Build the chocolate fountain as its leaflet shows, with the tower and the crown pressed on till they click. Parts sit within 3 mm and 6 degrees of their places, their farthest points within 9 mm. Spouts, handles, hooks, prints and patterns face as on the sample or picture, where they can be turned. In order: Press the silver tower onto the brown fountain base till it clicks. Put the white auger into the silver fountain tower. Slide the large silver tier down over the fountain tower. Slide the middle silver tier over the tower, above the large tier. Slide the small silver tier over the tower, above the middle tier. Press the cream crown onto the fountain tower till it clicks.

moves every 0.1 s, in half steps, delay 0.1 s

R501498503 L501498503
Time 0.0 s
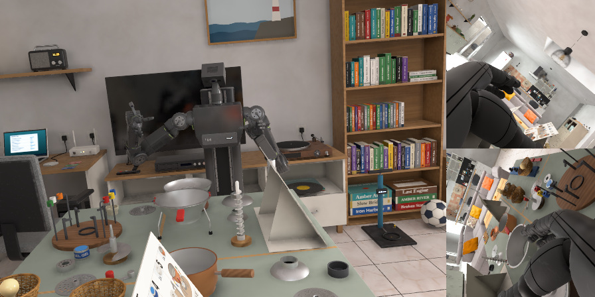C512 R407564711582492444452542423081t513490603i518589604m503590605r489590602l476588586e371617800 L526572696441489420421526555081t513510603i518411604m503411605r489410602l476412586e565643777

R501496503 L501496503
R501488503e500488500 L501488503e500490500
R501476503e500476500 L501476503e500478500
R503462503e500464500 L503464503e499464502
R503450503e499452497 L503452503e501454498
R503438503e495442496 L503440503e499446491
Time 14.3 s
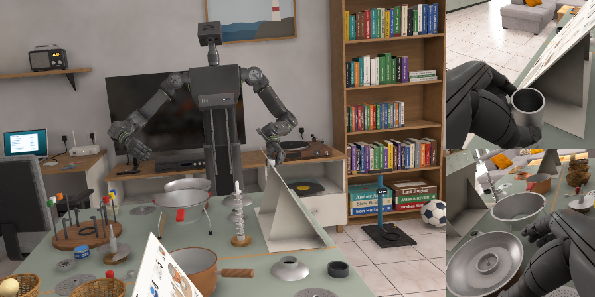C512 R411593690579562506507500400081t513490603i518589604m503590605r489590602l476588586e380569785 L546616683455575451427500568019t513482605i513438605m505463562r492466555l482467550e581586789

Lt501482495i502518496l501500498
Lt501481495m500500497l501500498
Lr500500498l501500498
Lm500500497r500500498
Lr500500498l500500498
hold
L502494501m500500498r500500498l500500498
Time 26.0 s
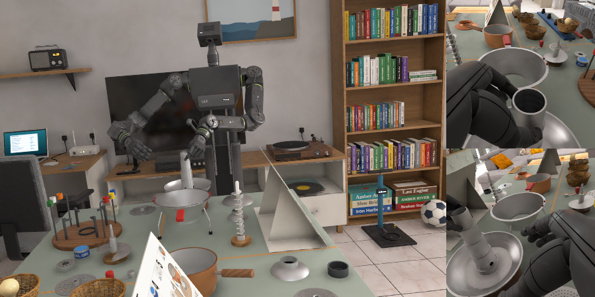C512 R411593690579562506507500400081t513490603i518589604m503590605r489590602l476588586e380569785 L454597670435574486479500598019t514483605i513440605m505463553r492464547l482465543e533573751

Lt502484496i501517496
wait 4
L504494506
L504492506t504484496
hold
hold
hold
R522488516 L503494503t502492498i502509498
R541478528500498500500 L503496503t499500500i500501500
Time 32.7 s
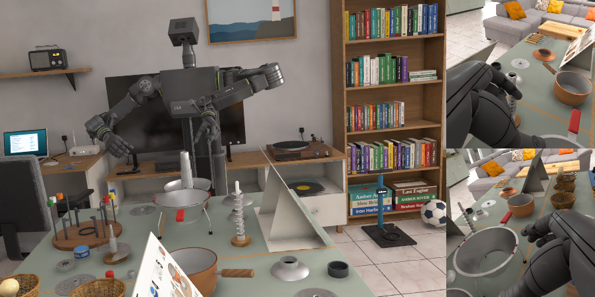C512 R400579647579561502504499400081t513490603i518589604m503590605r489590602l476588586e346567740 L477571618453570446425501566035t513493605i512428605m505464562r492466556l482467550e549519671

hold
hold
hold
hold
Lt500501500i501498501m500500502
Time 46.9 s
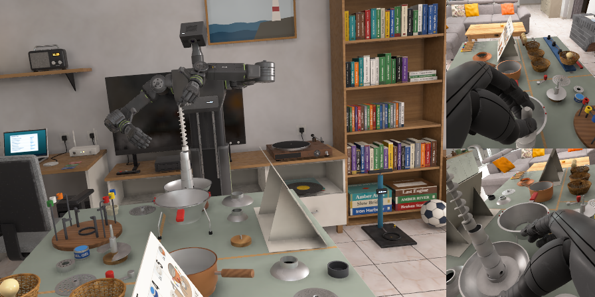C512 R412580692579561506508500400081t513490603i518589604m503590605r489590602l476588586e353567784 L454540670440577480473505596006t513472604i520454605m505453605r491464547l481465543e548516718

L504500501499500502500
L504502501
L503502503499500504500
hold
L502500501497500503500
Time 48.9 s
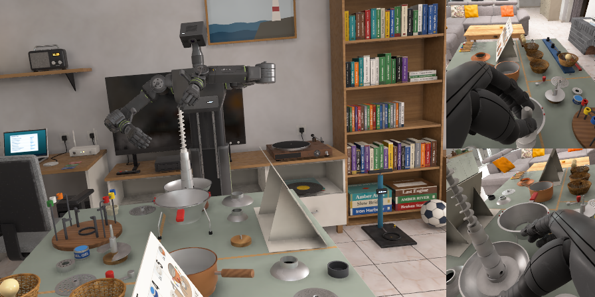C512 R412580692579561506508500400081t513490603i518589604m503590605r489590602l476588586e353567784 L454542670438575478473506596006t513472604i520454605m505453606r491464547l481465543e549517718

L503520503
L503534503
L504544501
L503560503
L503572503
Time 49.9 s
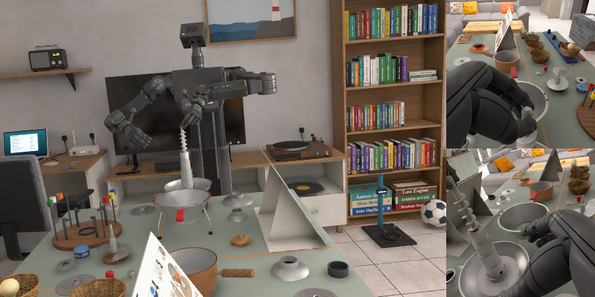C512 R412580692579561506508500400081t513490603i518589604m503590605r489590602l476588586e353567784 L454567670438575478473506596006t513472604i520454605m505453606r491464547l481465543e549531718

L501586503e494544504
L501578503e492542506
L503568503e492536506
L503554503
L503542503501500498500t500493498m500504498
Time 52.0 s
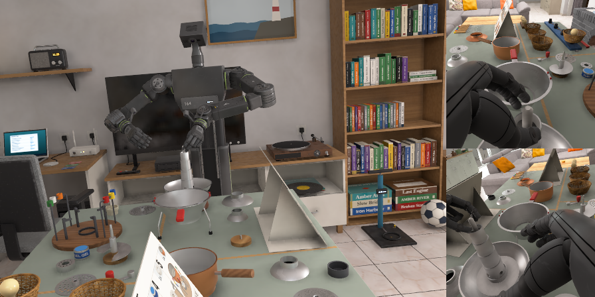C512 R412580692579561506508500400081t513490603i518589604m503590605r489590602l476588586e353566784 L454587670439576479473505596030t513482604i520440605m506439605r491466555l482468549e547542719

L543468516
L560460522499498502500e557472518
L572470525t500505500i500494500m500494500
L577490527499494504500t500511500i500488500m500489500
L583522529501490504500t500516500i500484500m500484500
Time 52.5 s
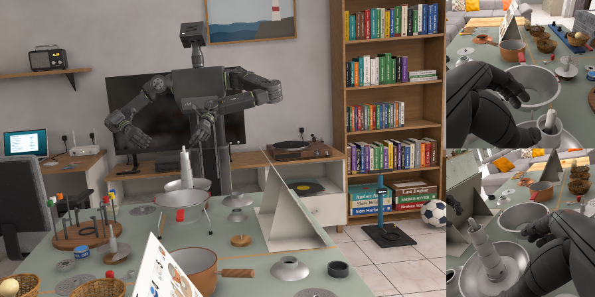C512 R412580693579561506508500400081t513490603i518589604m503590605r489590602l476588586e353567784 L465581673438575477472506596040t513486604i520435606m506434605r491466555l482467550e558538724

L587556530500486506500t500517500i500483500m500484500
L591580531500484506500e559542557
L592596534499482508500e554544560
L592600534499482508500
L592602534499482508500
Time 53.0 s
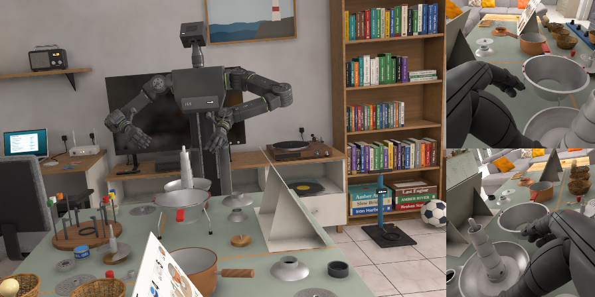C512 R412580692579561506508500400081t513490603i518589604m503590605r489590602l476588586e353567784 L483596679437572470461504592073t513503604i520418606m506418605r491466555l482467550e571546735

L590602533499482508500
L592602534500480506500
L590602533499480508500
L590600533498480508500e526552576
L588598533498482508500e522558583
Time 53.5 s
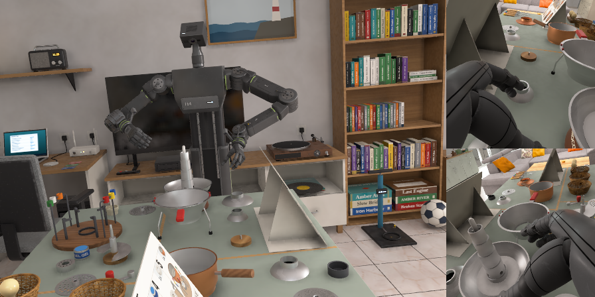C512 R412580692579561506508500400081t513490603i518589604m503590605r489590602l476588586e353567784 L501617685438568462449502586073t513504604i520418606m506418605r491466555l482467550e578555749

L588596533498482506500e516560587
L579586530500484506500e508552578
L565570525501486504500e502542564
L545548517499490502500e500528544
L524526510
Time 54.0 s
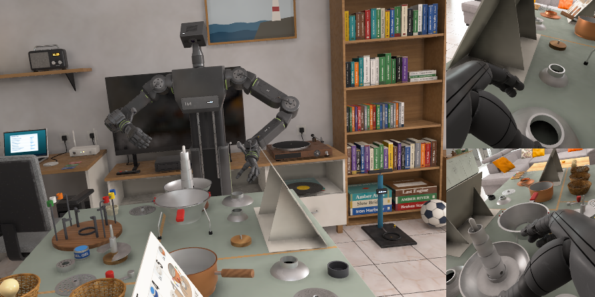C512 R412580693579561506508500400081t513490603i518589604m503590605r489590602l476588586e353567784 L516633690439566455441500580073t513504604i520418606m506418605r491466555l482467550e581565764

hold
L503502503
hold
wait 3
L497500501
hold
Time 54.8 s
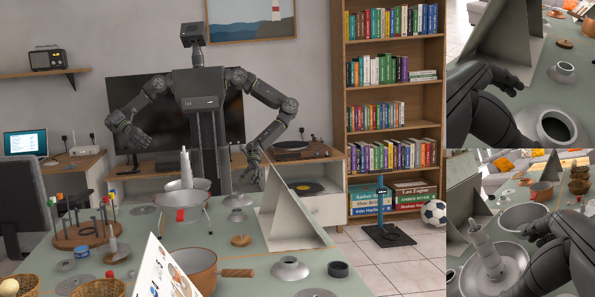C512 R412580692579561506508500400081t513490603i518589604m503590605r489590602l476588586e353567784 L518634691440565454440500580073t513504604i520418606m506418605r491466555l482467550e580566765

hold
L497498501
hold
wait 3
Lt500501500i499499500m499505500
Lt500503500i496497500m498522494
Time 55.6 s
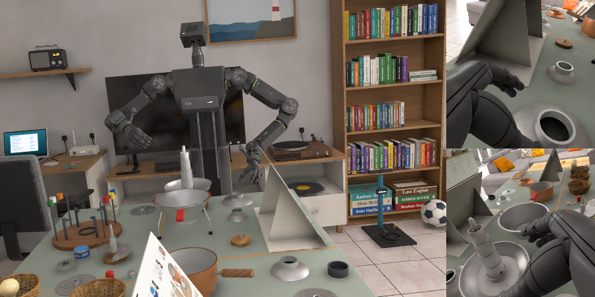C512 R412580692579561506508500400081t513490603i518589604m503590605r489590602l476588586e353567784 L517634691440565454440500580073t513504604i520418606m506418605r491466555l482467550e580566765

Lt500505499i494495499m499540476
Lt500506499i494495498m500538462
Lm502522468
Li498498499
Lm500502494
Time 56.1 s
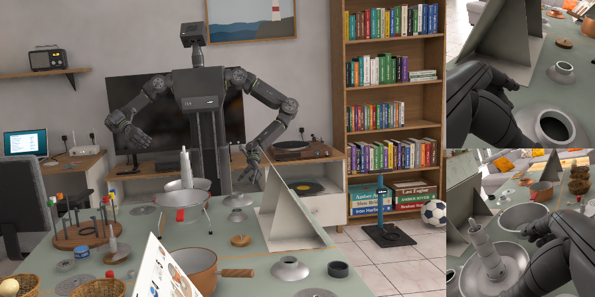C512 R412580692579561506508500400081t513490603i518589604m503590605r489590602l476588586e353567784 L517634691440565454440500580059t513510603i513414605m505463568r491466555l482467550e580566765

Lm500500495
L498502499t500498501i499504501
L488512492t500493502i500504501m500500498
L475526481t500491502i500505501m500500499e469538498
L461542471t500498500i500499499e451560503
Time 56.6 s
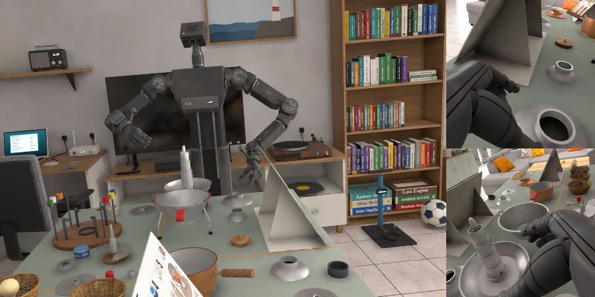C512 R412580693579561506508500400081t513490603i518589604m503590605r489590602l476588586e353567784 L516635690440565454440500580053t513507604i513419606m505463562r491466555l482467550e578568764

L454550466t500499500e437572507
L457546469t500496501i500501500l500500499e439566507
L466538476t500499500i500496499l501500500e446554510
L478524484t500498500i500496499e461538510
L488514492t500495501i500499500m500500498r500500499l500500499e475526511
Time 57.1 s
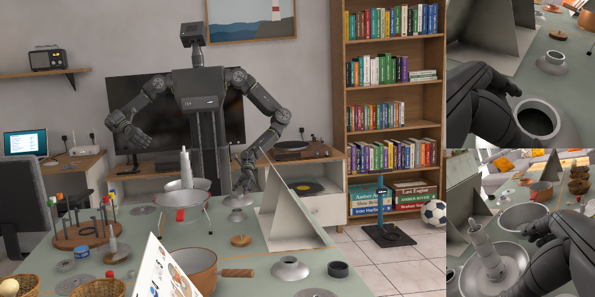C512 R412580692579561506508500400081t513490603i518589604m503590605r489590602l476588586e353567784 L508644683440565454440500580047t513502605i513422607m505463562r491466555l482467550e567580766

L495506496t500498500i500499499m500500501r500500501l500500501e484516510
L498504499499500502500t500498500i500499499m500500501e489512509
L500502500t500501499i500498499r500500501l500500501e494508506
Lt500499499i500497498
Li500497498
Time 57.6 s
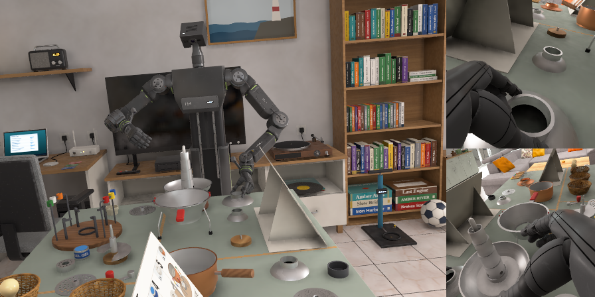C512 R412580693579561506508500400081t513490603i518589604m503590605r489590602l476588586e353567784 L507646682439565454440500580044t513500605i513423607m505463562r491466556l482467550e565583768

Lt500497499i500496498
Lt500496500i500492498
Lt500495500
Lt500495500
hold
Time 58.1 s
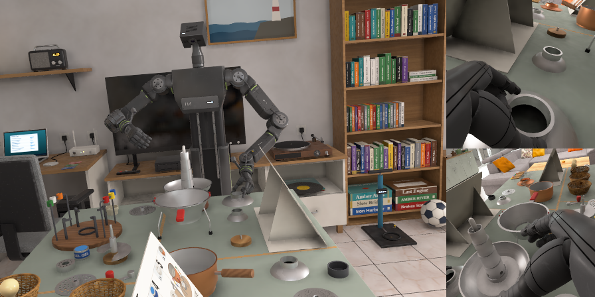C512 R412580693579561506508500400081t513490603i518589604m503590605r489590602l476588586e353567784 L507646682439565454440500580042t513495604i513418606m505463562r491466556l482467550e565583768

Lt500498500i500501500r500500499
Lt500494500i500506501m500500498r500500498l501500498
Lt500489500i500510502m500500497r500500497
Li500507501l501500498
Lt501490499m500500497r500500498l501500498
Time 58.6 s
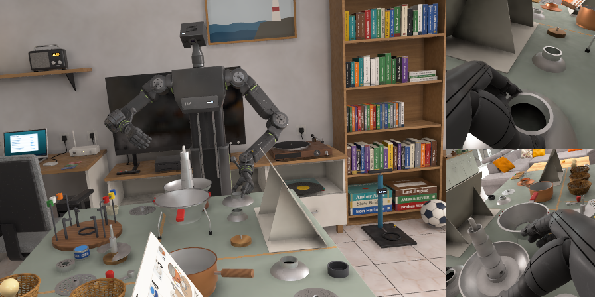C512 R412580693579561506508500400081t513490603i518589604m503590605r489590602l476588586e353567784 L507646682439565454440500580035t513491605i513424607m505463560r492466553l482467548e565583768

Li500505500r500500498l501500498
Lt501491499i500507500m500500497r500500498l500500498
Li500509500r500500498l500500498
Lt500491499i500510500m500500497r500500498l500500498
Lt500490499r500500498
hold
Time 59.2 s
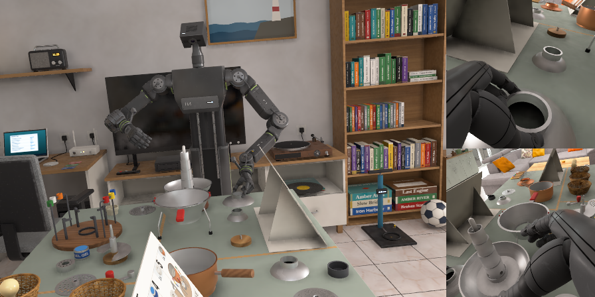C512 R412580692579561506508500400081t513490603i518589604m503590605r489590602l476588586e353567784 L507646682439565454440500580033t513489604i512424606m505463555r492467550l482467545e565583768

Li501510500m500500498r500499498l500499499
hold
hold
hold
Lt501489499m500499499r500499499l500499499
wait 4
Li501511501r499499499
hold
hold
L499480502
L499458502
L497424501
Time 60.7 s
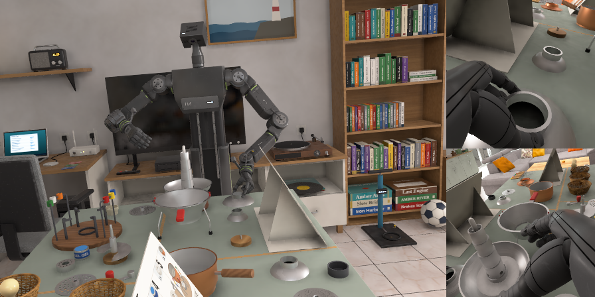C512 R412580692579561506508500400081t513490603i518589604m503590605r489590602l476588586e353567784 L507645682439565454440500580033t512489604i513424606m505462553r491464547l482465543e566582768

L496396501500502500500
L482374496500508500500e544446474
L470364495500512500500e541442465
L459360491500516500500e533442456
L454358492500520500500e525446456
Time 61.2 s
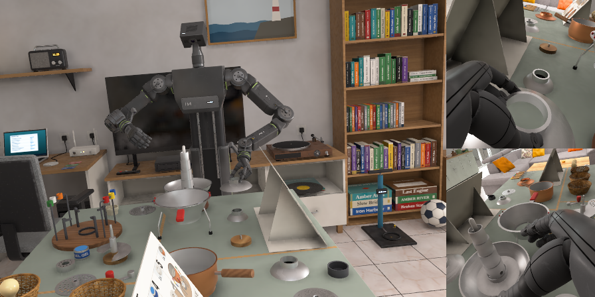C512 R412580692579561506508500400081t513490603i518589604m503590605r489590602l476588586e353567784 L503623681438565457443500582033t512489604i513424606m505462553r491464547l482465543e574572763

L451356490499522502500e518446451
L451356490499522502500e512446449
L451358490499520502500e505450447
L449358490500520500500e499452445
L446362491500520500500e489456442
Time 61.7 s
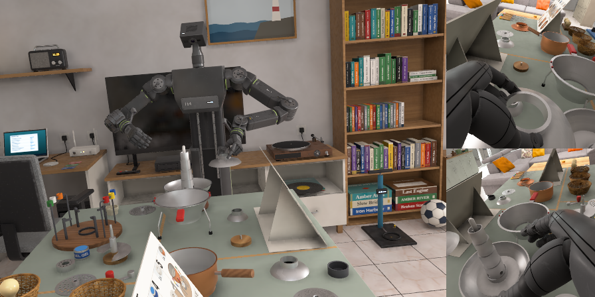C512 R412580692579561506508500400081t513490603i518589604m503590605r489590602l476588586e353567784 L493594679432565466454499589033t512489604i513424606m505462552r491464547l482465543e577562753

L442368490500522500500e482458439
L436388490499520502500e470470438
L430412488499516502500e458480436
L425438486499512502500
L419456484498510499500
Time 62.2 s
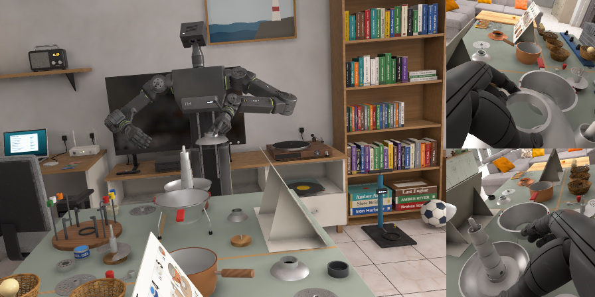C512 R412580692579561506508500400081t513490603i518589604m503590605r489590602l476588586e353567784 L480571677428565475466499594033t512489604i513424606m505462552r491464547l482465543e571556740

L413474482498508499500
L407486482498506499500
L407496482499506502500e417512452
L410502486e421512460
L430514488499504502500e438510471
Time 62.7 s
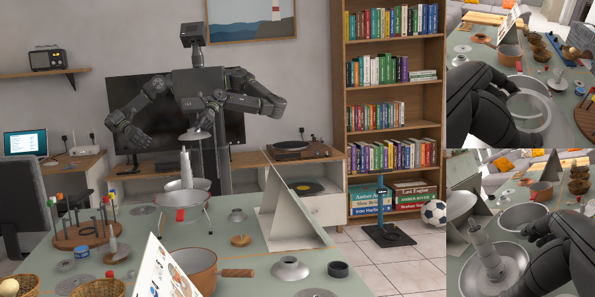C512 R412580692579561506508500400081t513490603i518589604m503590605r489590602l476588586e353567784 L462567673427565479472499596033t512489604i513424606m505462552r491464547l482465543e555558729

L454526493
L478538497
L491548501
L499554502
L501558503
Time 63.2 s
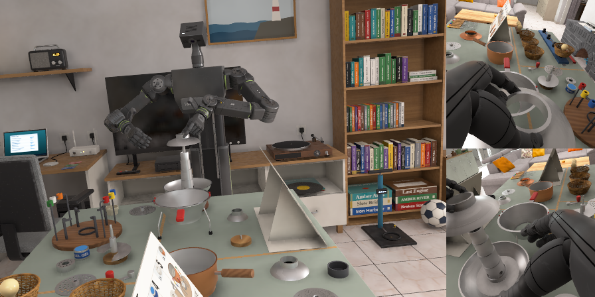C512 R412580692579561506508500400081t513490603i518589604m503590605r489590602l476588586e353567784 L454574671427565480473499596033t512489604i513424606m505462552r491464547l482465543e549563729

L503556503
L503552503
L503534503
hold
L501504503
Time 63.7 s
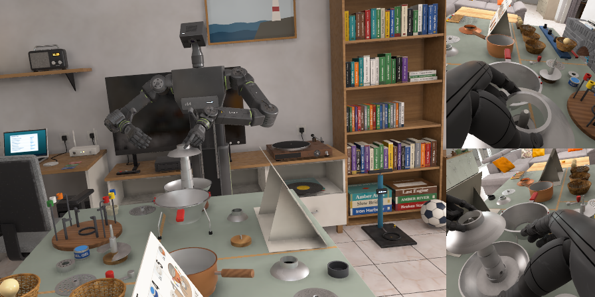C512 R412580692579561506508500400081t513490603i518589604m503590605r489590602l476588586e353567784 L454585671426565480473499596033t512489604i513424606m505462552r491464547l482465543e549567732

hold
hold
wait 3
L505496504t503489499
hold
hold
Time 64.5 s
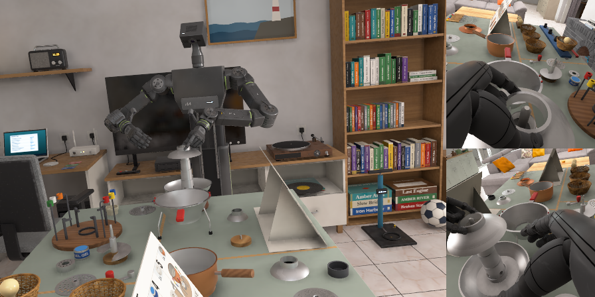C512 R412580692579561506508500400081t513490603i518589604m503590605r489590602l476588586e353567784 L454585671427565480473499596033t512489604i513424606m505462552r491464547l482465543e549567732

hold
hold
L501500503
L501506503e501496498
L501520503
L504534501
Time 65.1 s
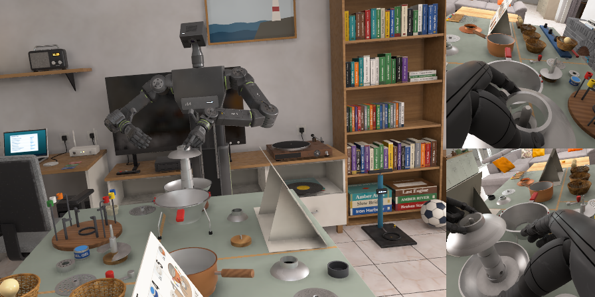C512 R412580692579561506508500400081t513490603i518589604m503590605r489590602l476588586e353567784 L454586671427565480473499596033t513489604i513424606m505462552r491464547l482465543e549567732

L504546501
L503552503
L501552503
L503554503
L501554503e492518512
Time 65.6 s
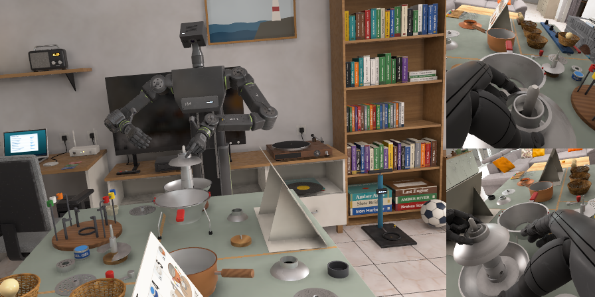C512 R412580692579561506508500400081t513490603i518589604m503590605r489590602l476588586e353567784 L454596671426565480473499596033t513489604i513424606m505462552r491464547l482465543e548572736

L503556503t500489499
L501556503
L503556503
L503556503
L503556503
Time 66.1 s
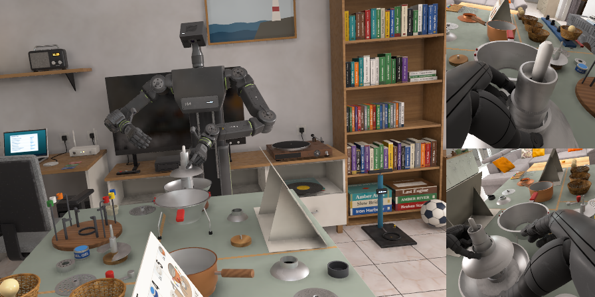C512 R412580692579561506508500400081t513490603i518589604m503590605r489590602l476588586e353567784 L454608671426565480473499596033t512489605i513424606m505462552r491464547l482465543e546576739

L501550503
L501542503t501492499i500509500e489512507
L501528503t501497500i500503500
L503518503t500501500i500499500
L501508503t500501500i500499500
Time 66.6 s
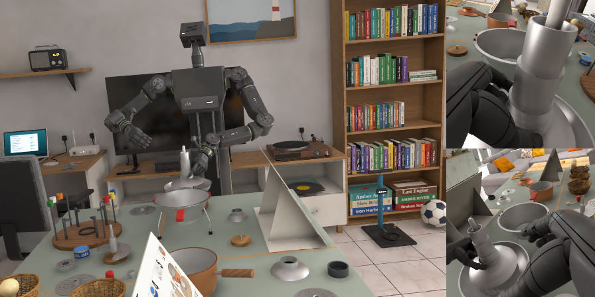C512 R412580692579561506508500400081t513490603i518589604m503590605r489590602l476588586e353567784 L454617671426565480473499596034t512489605i512423606m505462552r491464547l482465543e544579741

Lt500502500i500498501
Lt500503500i500498500
Lt500507500i500495499m500500501r500501501l500500501
Lt501513500i501494499m500501505l500501503
Lr500501505
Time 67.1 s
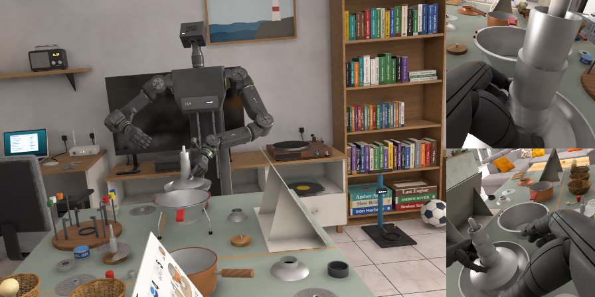C512 R412580692579561506508500400081t513490603i518589604m503590605r489590602l476588586e353567784 L454618671427565480473500596042t512494605i512418606m505462553r491465547l482465543e544579741

Li500498500m500500505r500501504l501501504
R501490503 L513494504i499501500m500500505l500500503
R501474503 L530488510t500501500i499503500r501502503
R501454503 L553480517i500501500m500501503r500501503l500500501
R504434501 L572472523r500500502l501500501
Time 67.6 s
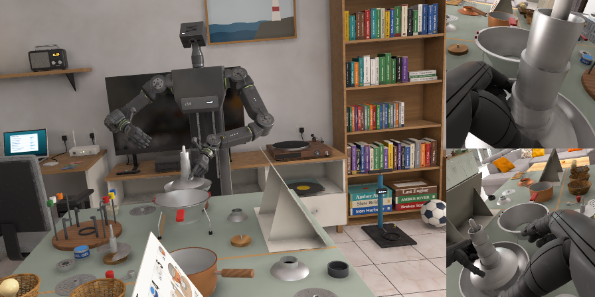C512 R412578693579561506508500400081t513490603i518589604m503590605r489590602l476588586e352565783 L456617672427565479473499596051t512504605i512419606m505463561r492467553l481466548e548578742

R504426501 L583464529m500500501r500499502l501501502e583468523
R503432503 L585456536
R501450503 L583448548500502500500
L583438563499504502500
L583428575
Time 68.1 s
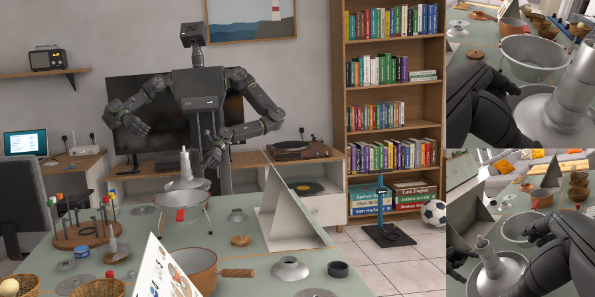C512 R412566692579562506507500400081t513490603i518589604m503590605r489590602l476588586e350561781 L472609679427565479473500596050t512505605i513420607m505463562r492466555l482467550e565571748

L581422581499504502500
L578420582499504502500e593422555
R501498503 L575422581499504502500e587416557
L566430574499504504500e574416556
L554444562
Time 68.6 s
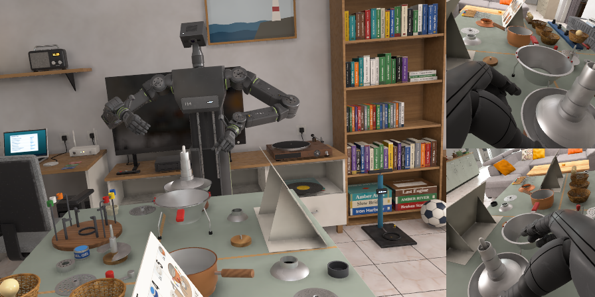C512 R412565693579561506508500400081t513490603i518589604m503590605r489590602l476588586e350561781 L489593694425564481475500597050t512505605i513420607m505463562r492466555l482467550e584556760

L536462543
L520478523
L508490509500502500500
hold
hold
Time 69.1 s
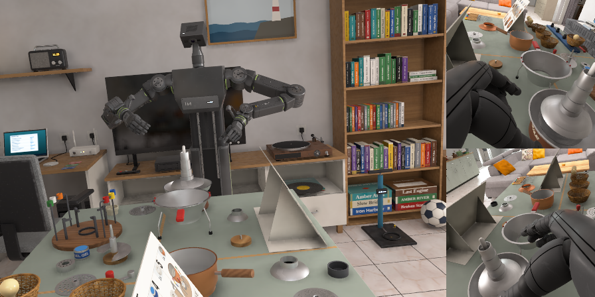C512 R412565693579561506508500400081t513490603i518589604m503590605r489590602l476588586e350561781 L494587701425563481476500597050t512505605i513420607m505463562r492466555l482467550e589549764

hold
hold
B499502498
B498506496
B496511493
B495516490
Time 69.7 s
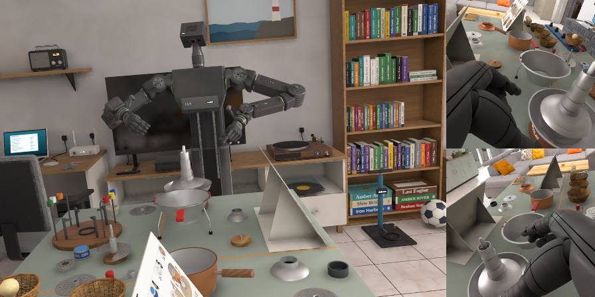C512 R412565693579561505507500400081t513490603i518589604m503590605r489590602l476588586e352561783 L495587701425563482477500597050t512505605i513420607m505463562r492466555l482467550e591549764

B493521486
B492526483
B490530480
B489534477
B488538475
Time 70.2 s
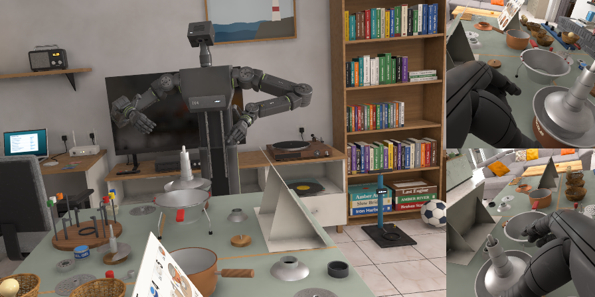C512 R419565700579561500501500400081t513490603i518589604m503590605r489590602l476588586e365561794 L502587703424563487483500599050t512505605i513420607m505463562r492466555l482467550e602549759

B487542472
B486546469
B485550467
B484553465
B483556463
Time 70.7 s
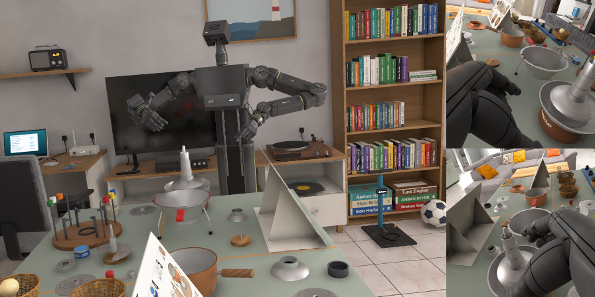C512 R431565711579561492490500401081t513490603i518589604m503590605r489590602l476588586e390561811 L514587705423563495494500600050t512505605i513420607m505463562r492466555l482467550e621549749

B482559460
B482562459
B481565457
B480567456
B479569454
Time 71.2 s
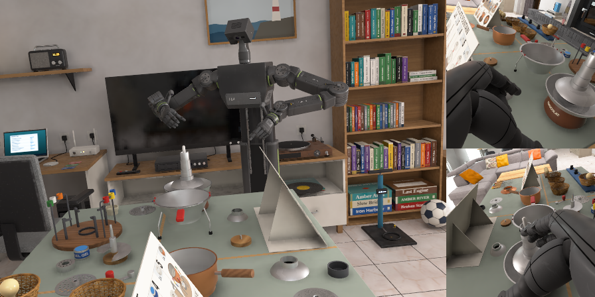C512 R450565724576561480475500403081t513490603i518589604m503590605r489590602l476588586e425561829 L531587706423563507509500600050t512505605i513420607m505463562r492466555l482467550e644549733

B479571453
B479572452
B479573452
B479573452
B479574451
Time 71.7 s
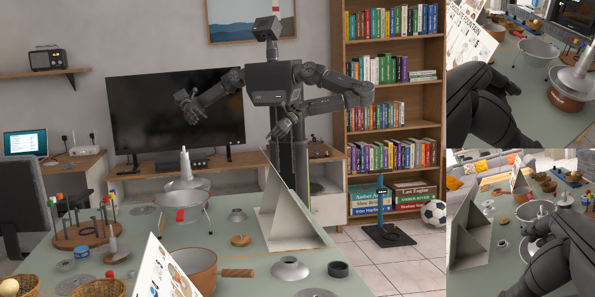C512 R475565736572561467458500409081t513490603i518589604m503590605r489590602l476588586e468561843 L551587703425563520526500596050t512505605i513420607m505463562r492466555l482467550e667549710

B479574451
B478574451
B478573452
B479572452
B480571453
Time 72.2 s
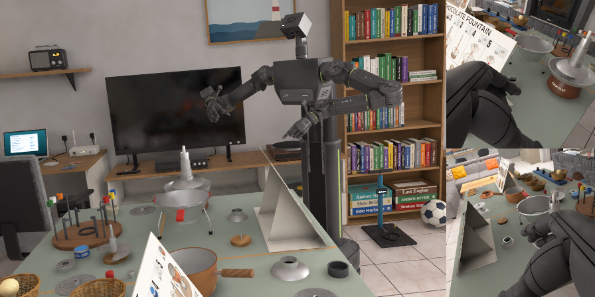C512 R502565743565561455443500418081t513490603i518589604m503590605r489590602l476588586e514561850 L571587697430563534543500590050t512505605i513420607m505463562r492466555l482467550e686549683

B480570454
B480568455
B480566456
L503498503 B481564458
B482561460
